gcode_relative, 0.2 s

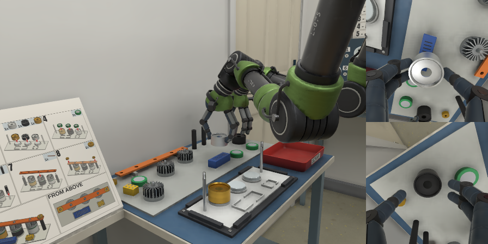R 597 -296 59, 0 0 -100, -91 41 0, 70, tips 0 -44 145, 12 43 147, -12 43 147. L 537 -75 91, 1 0 -100, 98 21 1, 47, tips 0 32 145, 12 -32 146, -12 -31 146. Base. Camera 2 701 375, 64 -73 -24, -75 -66 -4

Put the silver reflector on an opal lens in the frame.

T1 G91 G1 X-0.1 Y-0.5 Z0.2 A0.0 B0.0 C0.0 S70.5
T2 G91 G1 X-39.3 Y16.4 Z12.5 A-0.2 B0.0 C0.0 S31.8
